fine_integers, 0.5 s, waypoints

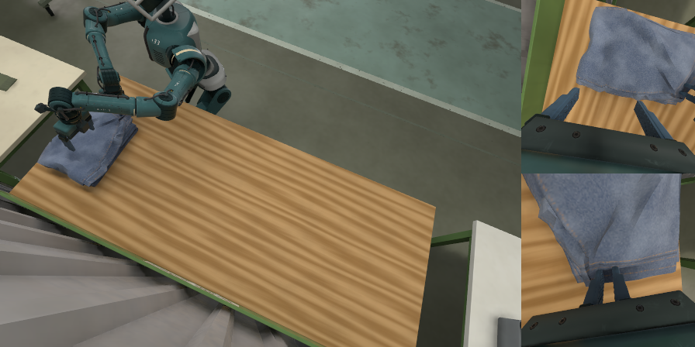R 411 195 97, 24 -4 -97, 58 -79 18, 16. L 548 378 244, 24 -6 -97, -75 -64 -14, 99. Base. Camera 273 1110 1112, -26 -29 -92, -86 51 8
41088,19460,9670,28474,9576,3329,1621,54751,37763,24396,-27823,13043,-3821,9871,0,0,0

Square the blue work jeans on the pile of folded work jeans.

40706,19618,11867,28490,9581,3323,2488,54740,37780,24401,-27826,13043,-3821,9871,-1,0,0
